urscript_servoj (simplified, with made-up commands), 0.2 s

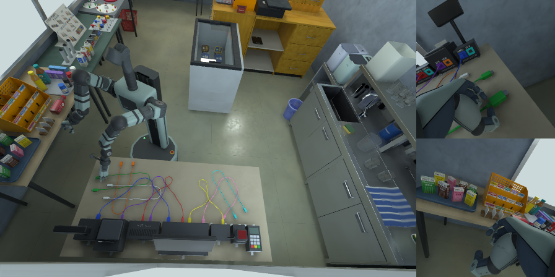R joints 146 -10 5 130 35 0 104, 457 -306 133, 42 0 -91, 0 -100 0, 22, tips 13 15 90, 13 63 92, 5 37 62, -8 34 55. L joints 113 -12 26 90 40 16 61, 587 55 8, 25 -29 -92, -76 -65 0, 12, tips 15 -22 91, 15 -56 92, 5 -37 62, -8 -34 55. Torso joints 689. Base. Camera 774 813 1336, -54 -16 -83, -44 89 12
right: servoj([2.5535, -0.1772, 0.0804, 2.2613, 0.6082, 0.0049, 1.8157])
right: rq_move(184)
right: set_thumb([0.013, 0.015, 0.090])
right: set_index([0.013, 0.063, 0.092])
right: set_middle([0.005, 0.037, 0.062])
right: set_ring([-0.008, 0.034, 0.055])
left: servoj([1.9781, -0.2141, 0.4579, 1.5727, 0.6921, 0.2768, 1.0564])
left: rq_move(218)
left: set_thumb([0.015, -0.022, 0.091])
left: set_index([0.015, -0.056, 0.092])
left: set_middle([0.005, -0.037, 0.062])
left: set_ring([-0.008, -0.034, 0.055])
set_torso([0.689])
set_base([0.000, 0.000, 0.0000])

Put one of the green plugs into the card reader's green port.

right: rq_move(183)
right: set_ring([-0.008, 0.034, 0.054])
left: servoj([1.9655, -0.2118, 0.4501, 1.5650, 0.6856, 0.2834, 1.0519])
left: set_thumb([0.015, -0.022, 0.090])
left: set_index([0.014, -0.057, 0.092])
left: set_middle([0.005, -0.036, 0.063])
left: set_ring([-0.008, -0.034, 0.056])
set_base([0.000, 0.000, 0.0002])
